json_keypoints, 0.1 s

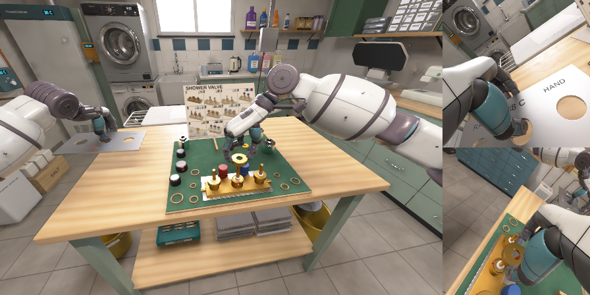R 658 -150 160, -1 0 -100, -4 100 0, 28, tips 21 26 153, 22 92 154, 9 56 79. L 924 345 143, 19 0 -98, -98 0 -19, 50, tips 22 -23 153, 30 -93 155, 6 -94 155. Base. Head -10 33. Camera 239 -15 479, 83 -14 -55, -17 -99 0
{"right": {"points": [658.8, -150.5, 279.9, 659.0, -174.5, 159.9, 657.1, -126.4, 160.0], "thumb": [21.3, 25.8, 152.9], "index": [21.6, 92.5, 154.2], "middle": [8.6, 56.3, 78.8]}, "left": {"points": [901.6, 345.4, 260.7, 889.6, 345.0, 136.3, 958.3, 345.0, 149.4], "thumb": [21.6, -22.9, 152.8], "index": [30.1, -92.8, 154.6], "middle": [6.0, -93.6, 154.6]}, "base": [0.0, 0.0, 0.000], "head": [-0.173, 0.577]}

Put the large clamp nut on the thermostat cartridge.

{"right": {"points": [658.0, -149.3, 269.9, 657.9, -165.8, 149.9, 656.6, -132.8, 149.9], "thumb": [23.3, 48.8, 147.9], "index": [24.6, 69.2, 149.2], "middle": [8.6, 56.4, 78.8]}, "left": {"points": [901.6, 345.3, 262.3, 896.3, 344.9, 139.3, 950.4, 344.9, 149.3], "thumb": [22.4, -36.9, 150.7], "index": [29.8, -83.5, 153.2], "middle": [6.1, -89.8, 153.0]}, "base": [0.1, -0.1, 0.000], "head": [-0.173, 0.579]}
